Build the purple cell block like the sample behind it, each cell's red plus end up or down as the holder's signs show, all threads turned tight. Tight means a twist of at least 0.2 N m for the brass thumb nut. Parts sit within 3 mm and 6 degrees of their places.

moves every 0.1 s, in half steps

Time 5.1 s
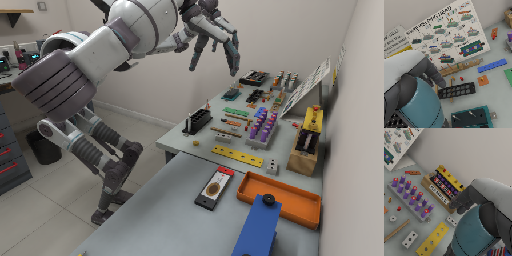C529 R517544442500600500598500480119t521486652i530630654m506630655e430536360 L548552571499600500403499525069t522505653i522387654m509446593e478557666

R421488442 L531522432500522500500t500490500i500510500
R415486437 L529522431501522498500t500490500i500511500
R412488437 L531520432500522497500t500489500i500511500
R412488437 L532520433498522499500t500489500i500511500e540512458
R412486437 L532522433500522500500t499489500i500511500e540510455
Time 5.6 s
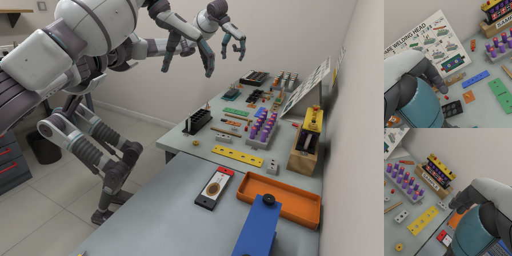C529 R494541426501600500598499480119t521486652i530630654m506630655e403539351 L557558553500600500410500544044t522489653i522404654m509446593e491561654

R413486436 L531522432500522500500t500489500i501511500e540512452
R413486436 L531522432498522499500t500490500i500504500
R413486436 L531524435498522499500t500490500i500504500
R413486436 L532522433498522499500t500490500i500503500
R412486437 L532522433500520500500t500499500i500504500m500500499
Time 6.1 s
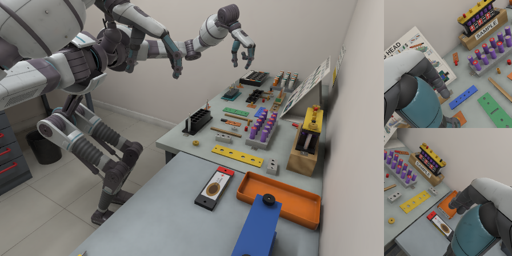C529 R471537408501600500598499480119t521486652i530630654m506630655e370544349 L565564535499600500422500562023t521473653i522414655m509446593e501565640

R412488437 L531522432500520500500t501490498i502514497m500500497
R413488436e398530519 L531522432500522497500t500499500i500501500m499500500
R415486437 L532522433500522497500t500498500i500500501m500500501e529510446
R415486437 L532522433500522500500t501491499i501506499m500500499e528504445
R415486437 L532520433500522500500t500499500i500497500m500500501e526504444
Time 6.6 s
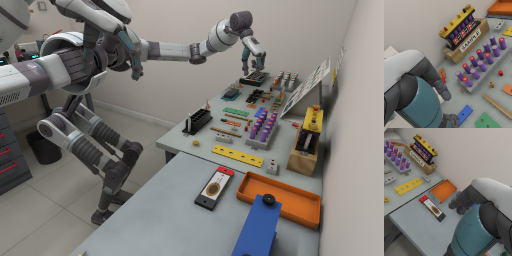C529 R447534391500600500598500480119t521486652i530630654m506630655e342552356 L574570516499600500436499577013t522467653i523421654m509446592e510567624

R415488437500498500500 L531524432498522499500
R419488441 L531522432498520499500t499505501
R428490448e454526524 L532522433500520497500i499497501
R450492463 L531522437500522497500
R471496476 L530524439500524500500
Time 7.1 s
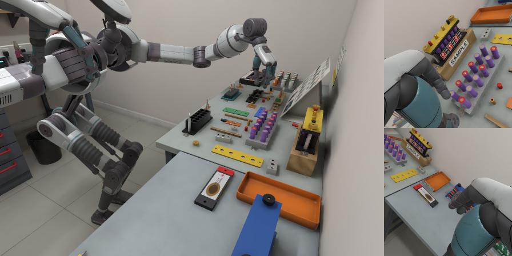C529 R427531377501600500598499481119t521486652i530630654m506630655e325560363 L582576498500600500453500588018t521468653i523415655m508446593e517569607

R489498488 L526528446500522500500
L520534457498518499500
L517548467
L512560476e500524484
L506554487e497520497
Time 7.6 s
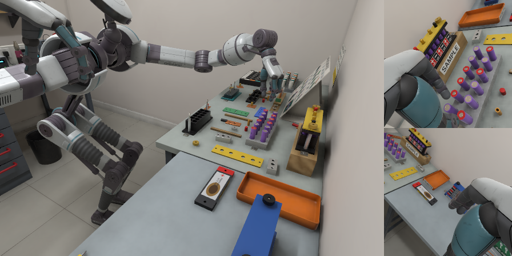C529 R425530376500600500598500481119t521486652i530630654m506630655e324560364 L587587487499600500465500594018t521468653i523415655m508446593e519574596

L503534497
L500516500
R499500502
L500500500
hold
L500502500
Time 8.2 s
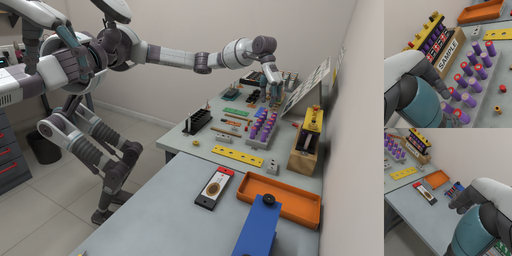C529 R425530376500600500598500481119t521486652i530630654m506630655e324560364 L588592486500600500464500593018t521468653i523415655m508446593e518576596

L500512500
L500524500
L500536503
L500540503
L502538501
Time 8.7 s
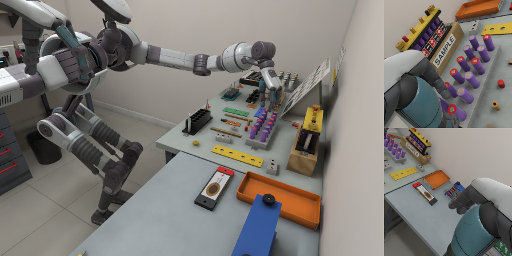C529 R425530376500600500598500481119t521486652i530630654m506630655e324560364 L588599487500600500464500593018t521468653i523415655m508446593e517580597

L500526500
L500512500
L500504500
hold
Lt500495500i501505500
Lt500492500i501508500
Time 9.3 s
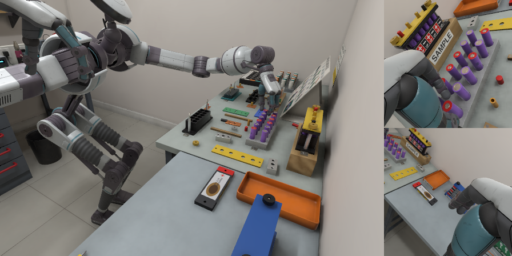C529 R425530376500600500598500481119t521486652i530630654m506630655e324560364 L588603487500600500464500593016t521468653i523416655m508446593e516582597

Lt500494500i501506500
Lt500495500i501506500
Lt500496500i500505500
Lt500498499i500503499m500500499
Lt501493497i501508497m500500497
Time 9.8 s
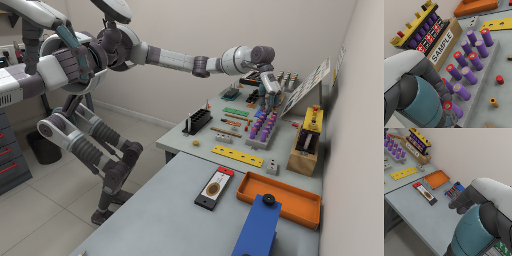C529 R425530376500600500598500481119t521486652i530630654m506630655e324560364 L588603487500600500464500593007t521462654i524424656m508446593e516582597

Lt501488496i502512496m500501496
L500494500t501486496i502513496m500500496
L500480500m500500496
L500462500m500500496
L497446500m500500496
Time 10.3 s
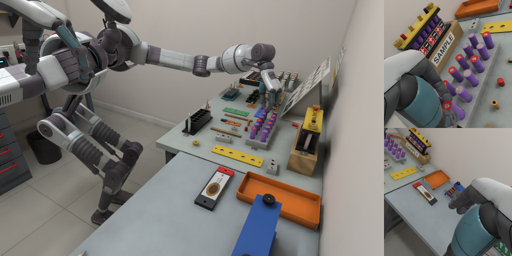C529 R425530376500600500598500481119t521486652i530630654m506630655e324560364 L588599487500600500464500593005t521460653i524425655m508446587e517580597

L486432501m500500496e509462502
L467420502e508458509
L451430503503494500500m500500496
L443456502504480501500
L431480502505470504500
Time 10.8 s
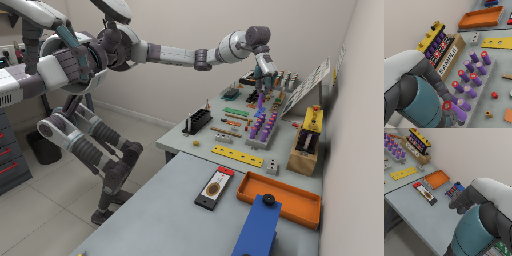C529 R425530376500600500598500481119t521486652i530630654m506630655e324560364 L578582487500600501458499591005t521460653i524425655m509446581e518572600

L411492504505468504500t502487497m500499498
L397498505505468504500
L393498507505466504500e494492526
L392498504506468505500e497486516
L392498504507468504500
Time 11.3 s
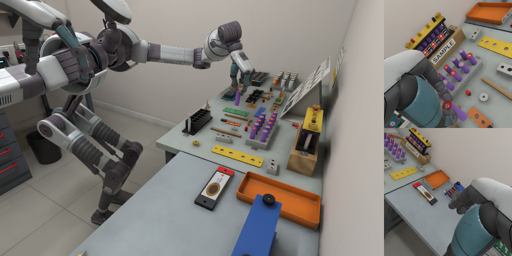C529 R425530376500600500598500481119t521486652i530630654m506630655e324560364 L551580489497600505432494574005t521460653i524425655m509445579e516571608

L392498504507468504500
L394498506506468505500
L404500503505470504500e508484481
L419502503506474502500e509460489
L445514504505482504500e506460499
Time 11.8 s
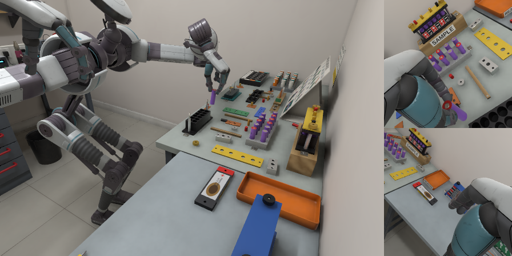C529 R425530376500600500598500481119t521486652i530630654m506630655e324560364 L525580490493599508415490551005t521460653i524425655m509445579e517566606

L472534505e498492509
L493546505
L502540504502500501500
L502526501
hold
